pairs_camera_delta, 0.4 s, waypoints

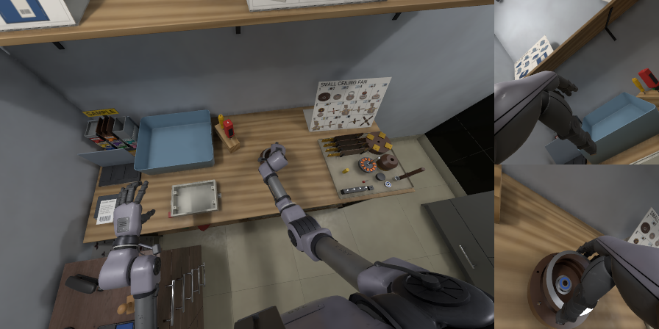R 147 -49 954, 1 34 94, 20 -92 33, 96, tips 14 -17 121, 26 110 122, 5 110 124, -16 105 122, -39 99 105. L -355 121 588, -10 -35 93, 10 93 36, 96, tips 15 12 123, 26 -105 124, 5 -106 125, -16 -106 122, -40 -102 103. Base. Head -18 66. Camera 915, 0 -41 -91

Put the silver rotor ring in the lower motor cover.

R: position x=+0 y=+0 z=+4 rotation rx=+0.5 ry=-0.9 rz=+0.4 grip=-1 thumb thumb_x=-1 thumb_y=+10 thumb_z=+2 index index_x=-1 index_y=-12 index_z=+3 middle middle_x=+0 middle_y=-8 middle_z=+1 ring ring_x=+0 ring_y=-3 ring_z=+1 little little_x=+0 little_y=+0 little_z=+0 | L: position x=+0 y=-1 z=+0 rotation rx=-0.6 ry=+0.1 rz=-0.3 thumb thumb_x=+0 thumb_y=+0 thumb_z=+0 index index_x=+0 index_y=+0 index_z=+0 middle middle_x=+0 middle_y=+0 middle_z=+0 | base forward=+0 left=+0 turn_left=+0.0 | head pan=+0.1 tilt=+0.0
